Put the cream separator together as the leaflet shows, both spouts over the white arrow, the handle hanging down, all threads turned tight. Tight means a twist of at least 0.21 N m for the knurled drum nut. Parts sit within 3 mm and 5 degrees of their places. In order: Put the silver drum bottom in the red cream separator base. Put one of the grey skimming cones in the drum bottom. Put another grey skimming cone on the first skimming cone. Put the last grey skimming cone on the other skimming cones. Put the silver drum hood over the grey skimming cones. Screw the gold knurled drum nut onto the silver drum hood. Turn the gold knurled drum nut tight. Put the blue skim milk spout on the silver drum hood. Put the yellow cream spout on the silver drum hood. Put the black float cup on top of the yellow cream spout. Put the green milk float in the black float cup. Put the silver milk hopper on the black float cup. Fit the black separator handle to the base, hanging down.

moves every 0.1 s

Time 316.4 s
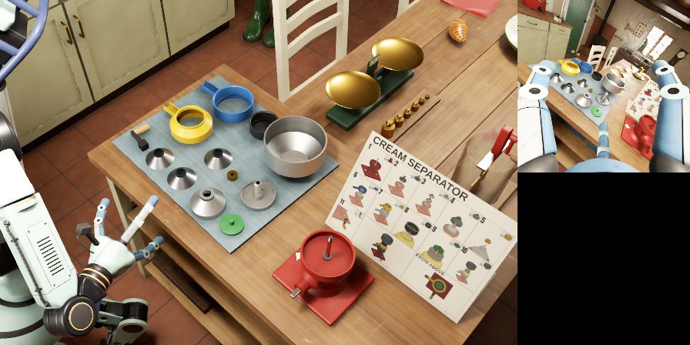C552 R436747416536507593593504463142t500418647i571541647m429541647e378687414

hold
R500498500
R500493500e499493500
R500487500e499486499
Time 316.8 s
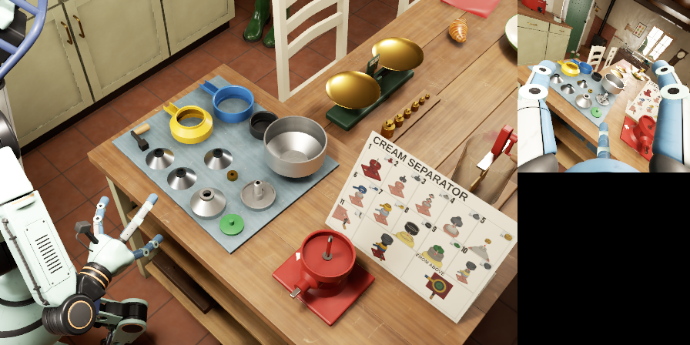C552 R436744416536507593593504463142t500418647i571541647m429541647e377686415

R500481500e498481499
R500477500e497480501
R500475500e496479501
R500477500e498480501
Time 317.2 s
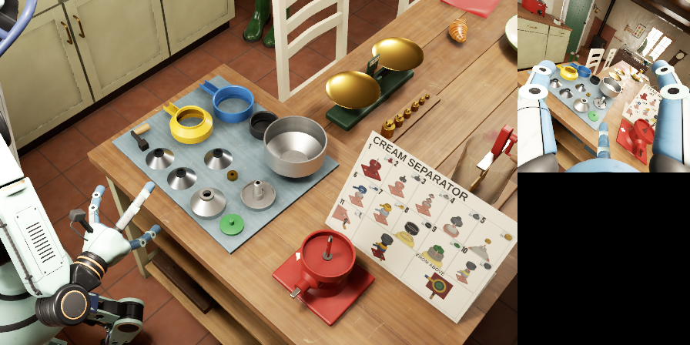C552 R436734416536507593593504463142t500418647i571541647m429541647e376677415

R500479500e499480500
R501479500e499480499
R501480500e500480499
R500480500e500479499
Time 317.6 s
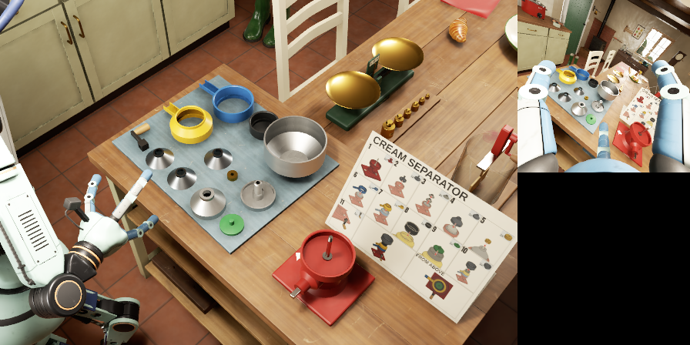C552 R436726416536507593593504463142t500418647i571541647m429541647e375669415

R500478500e499478499
R501478500500500499500e500478498
R501480500e500478498
R500481500e501478497
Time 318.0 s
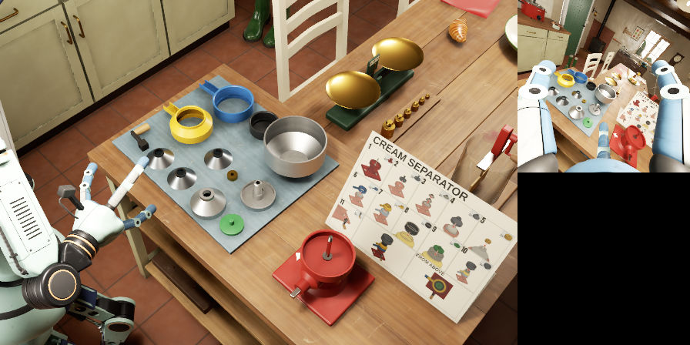C552 R436716416536506593593503463142t500418647i571541647m429541647e375659414

R500480499e500476497
R500483500e502477495
R500489500500500501500e503478493
R500495500e503486495
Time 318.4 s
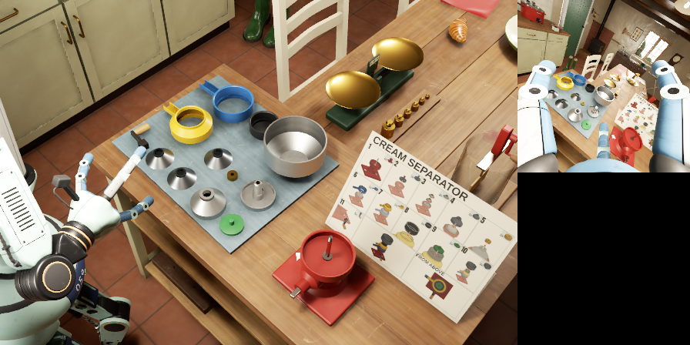C552 R436709416537506593593503463142t500418647i571541647m429541647e376649412

hold
R498501500
hold
hold
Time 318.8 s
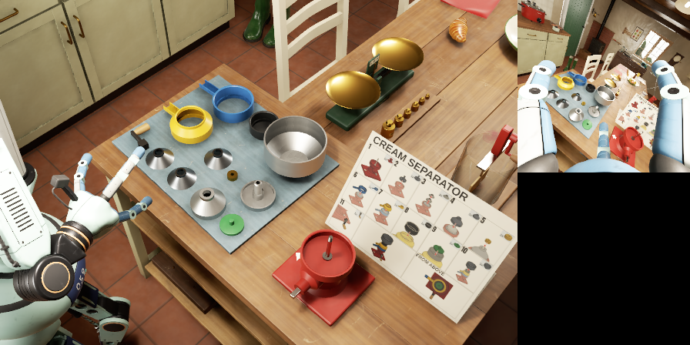C552 R436709416536507593593503463142t500418647i571541647m429541647e376648411

hold
B501500503
B502500511
B504500522
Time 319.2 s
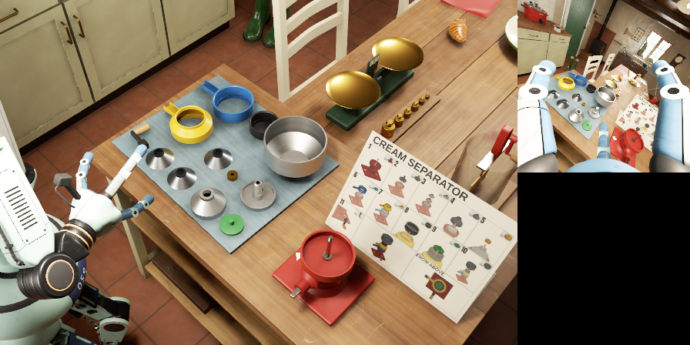C552 R436709417534507594594503466142t500418647i571541647m429541647e377648412

B506500533
B508500542
B510500551
B512500559
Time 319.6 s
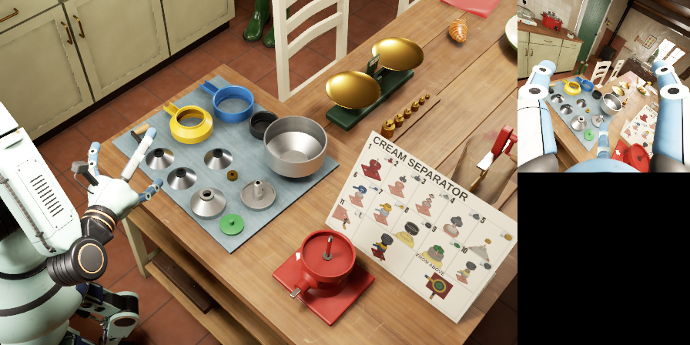C552 R440709427521507598598503479142t500418647i571541647m429541647e381648413

B513500565
B514500572
B514500576
B514500578
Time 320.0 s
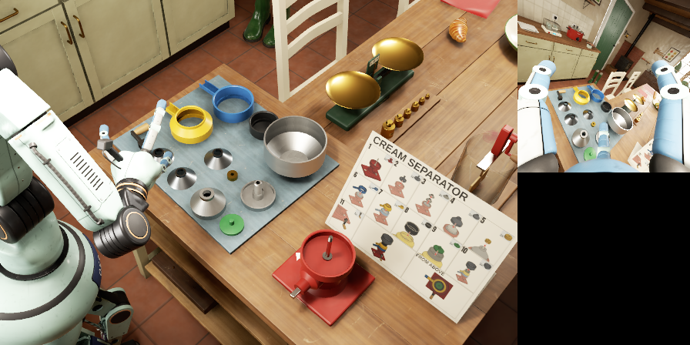C552 R442709442502507600600503498142t500418647i571541647m429541647e387648417

B514500577
B515500576
B515500575
B514500571
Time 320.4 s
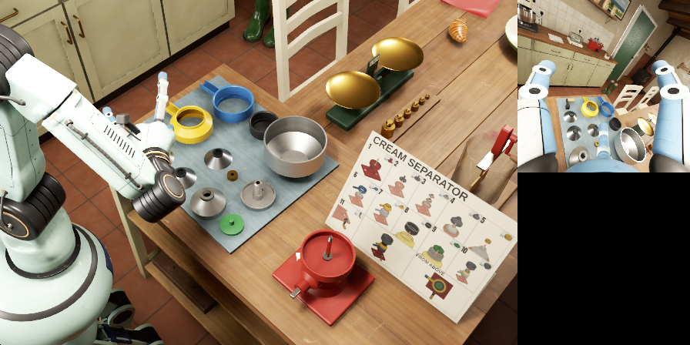C552 R441709461476507597597503524142t500418647i571541647m429541647e393648422

B512500566
B511500559
B509500550
B508500541
